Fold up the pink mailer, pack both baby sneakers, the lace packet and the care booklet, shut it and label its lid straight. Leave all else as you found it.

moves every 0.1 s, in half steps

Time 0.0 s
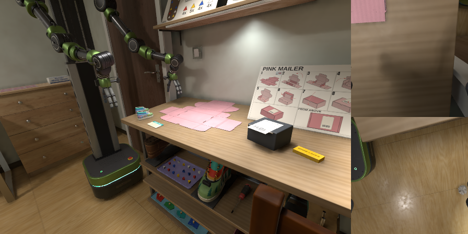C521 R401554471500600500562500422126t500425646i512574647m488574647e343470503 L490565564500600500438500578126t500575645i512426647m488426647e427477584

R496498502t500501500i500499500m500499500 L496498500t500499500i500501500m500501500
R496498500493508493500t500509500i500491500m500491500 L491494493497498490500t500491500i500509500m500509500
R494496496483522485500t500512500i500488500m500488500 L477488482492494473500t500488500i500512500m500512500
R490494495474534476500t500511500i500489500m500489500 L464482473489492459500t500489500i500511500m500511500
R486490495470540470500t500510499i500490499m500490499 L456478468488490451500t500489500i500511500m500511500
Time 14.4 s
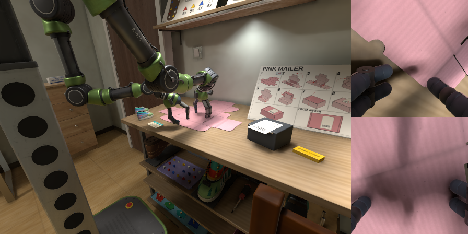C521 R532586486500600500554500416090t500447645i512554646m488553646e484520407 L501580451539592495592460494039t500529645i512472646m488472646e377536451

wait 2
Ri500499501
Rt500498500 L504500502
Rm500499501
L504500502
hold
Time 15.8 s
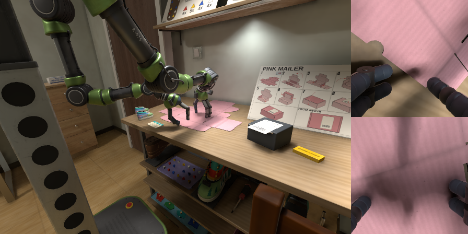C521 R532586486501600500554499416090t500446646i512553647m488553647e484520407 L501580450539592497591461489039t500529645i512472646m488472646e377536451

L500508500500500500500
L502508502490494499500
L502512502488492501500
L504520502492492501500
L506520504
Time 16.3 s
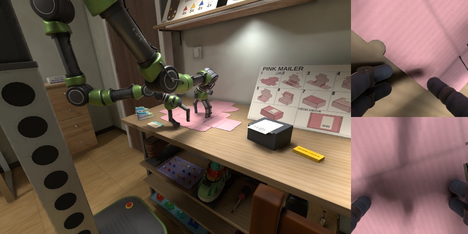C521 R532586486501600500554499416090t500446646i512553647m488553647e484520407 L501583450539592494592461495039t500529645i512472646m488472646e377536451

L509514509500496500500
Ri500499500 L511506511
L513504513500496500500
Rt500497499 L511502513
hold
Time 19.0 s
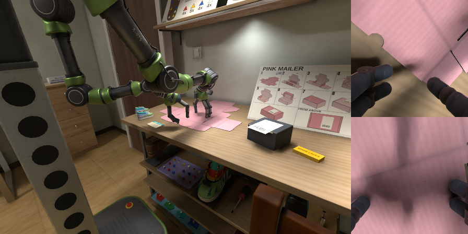C521 R532586486501600499554499416091t500445645i512553646m488554646e484520408 L501577450539592494592461494039t500529645i512473646m488472646e377536451

Ri500499500
Rt500502501 L500502500502502500500
Rm500499501 L500508498508506499500
L500514498514512499500
L500518498
L502518502504504500500
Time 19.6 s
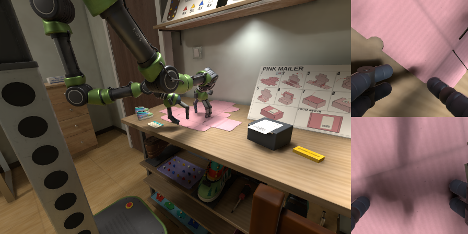C521 R532586486501600500554499416091t500445645i512553646m488554646e484520407 L500579449539592498591461487039t500529645i512473646m488472646e377536451

L504518506494494500500
L503518508488488501500
L504520506488490501500
L504524504494492502500
L506520506
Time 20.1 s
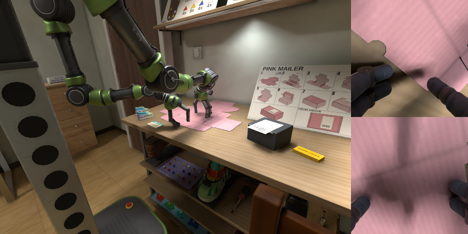C521 R532586486501600500554499416091t500445645i512553646m488554646e484520408 L501583451539592494592461495039t500529645i512473646m488472646e377536451

L509510509
L513504513500498500500
L515502513
L513502513i500499501
L509500511
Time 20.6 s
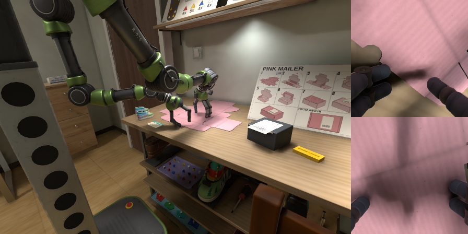C521 R532586486501600500554499416091t500445645i512553646m488553646e484520408 L503584452538592494592462497041t500529645i512469646m488472646e380536451

L507498511
L505494510i500504501
L505488510
L505482510504502498500i500506500
L505476512i500507499
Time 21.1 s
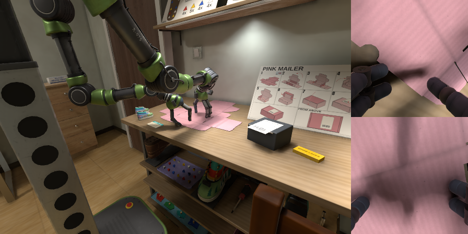C521 R532586486501600500554499416091t500445645i512553646m488553646e484520408 L503582452538592494592462498042t500529645i512467648m488472646e380536451

L507472513i500509498
L511466517i500510498
L515462519i500511498
L516462521506500498500
L518466522i500513497
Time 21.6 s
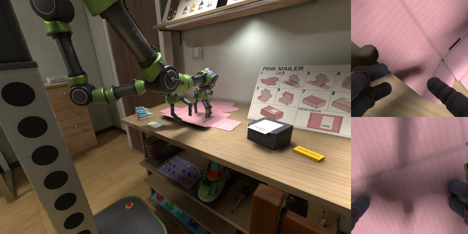C521 R532586486501600500554499416091t500445645i512553646m488553646e484520408 L505575453538592495592462498042t500529645i512467648m488472646e381536452

L511480515i500514497
L502496506504504498500i500514497
L491510493502506498500i500513497
L481516482500506498500i500512497
L478520476500506498500i500510498
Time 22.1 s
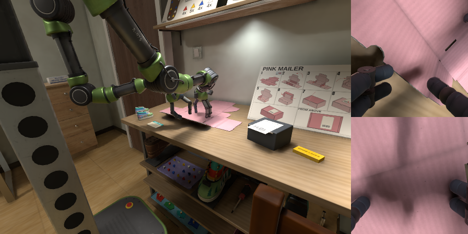C521 R532586486501600500554499416091t500445645i512553646m488554646e484520408 L504574454538592496592462496039t500529645i512473646m488472646e380536452

L476520474500506498500
L481516480i500499500
Li500493502
Li500491502
hold
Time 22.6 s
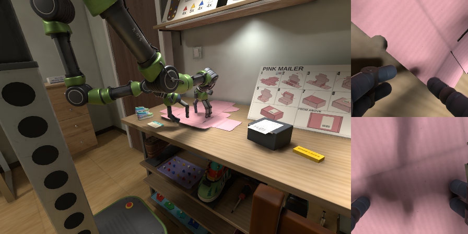C521 R532586486501600500554499416091t500445645i512553646m488554646e484520408 L500577450539592495592461494037t500529645i512476646m488472646e376536451

hold
L485526513498496500500
L468548528496490498500
L455546541496488498500
L456522545498488498500
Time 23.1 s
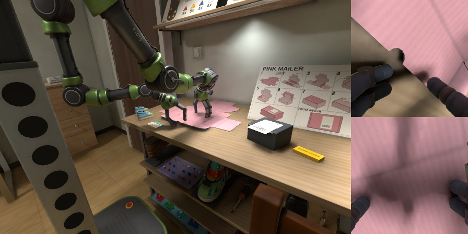C521 R532586486501600500554499416091t500445645i512553646m488554646e484520408 L496583454540592495592460498039t500529645i512473646m488472646e372536451

L477506542502492500500
L497502536504494504500
L514502529504496504500
L520498526502496500500
L522488524498494494500
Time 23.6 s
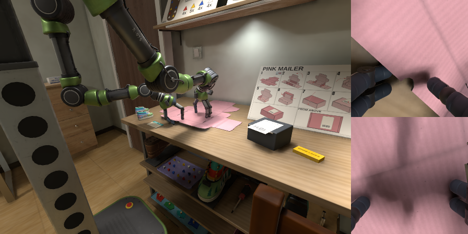C521 R532586486501600500554499416091t500445645i512553646m488554646e484520408 L494584461539592498592461502039t500529645i512473646m488472646e371536451

L522476524497494488500
L522464526499494484500
L522458526501494484500
L524458526503494484500
L528458530505494484500i500504499
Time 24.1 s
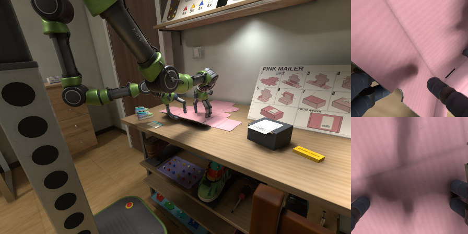C521 R532586486501600500554499416091t500445645i512553646m488554646e484520408 L499577467549587500587451507042t500529645i512467647m488472646e372536451

L529464538507494487500i500506499
L528468546509492489500i500509499
L526476552509490491500i500509499
L524484556509488491500i500509499
L521492558507488491500i500509498
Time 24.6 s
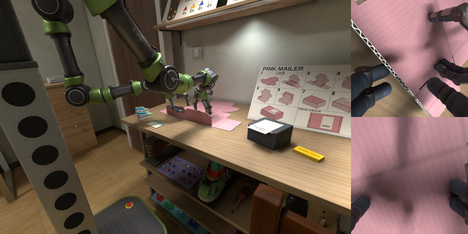C521 R532586486501600500554499416091t500445645i512553646m488554646e484520408 L504571475555583506582444510041t500529645i512469647m488472646e375536451

L521500558507488493500
L520506552505490492500i500508498
L516512545505490492500
L515516533502492494500
L514514523502494494500i500502500
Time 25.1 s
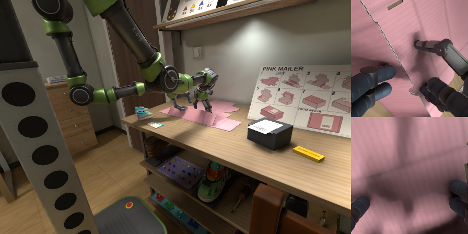C521 R532586486501600500554499416091t500445645i512553646m488554646e484520408 L509571487560579514578439515037t500529645i512477645m488472646e379536452

L502502504502498496500i500500501
L485490485502502498500i500499501
L465484463500508500500i500498501
L450484448498510502500i500496501
L444492443496510504500i500495502
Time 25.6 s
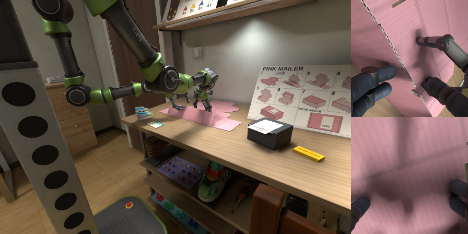C521 R532586486501600500554499416091t500445645i512553646m488554646e484520408 L504569483561578513577438513037t500529645i512476646m488472646e374536451

L450498448496510506500
L467502465i500497501
L485502483i500498500
hold
Li500500499
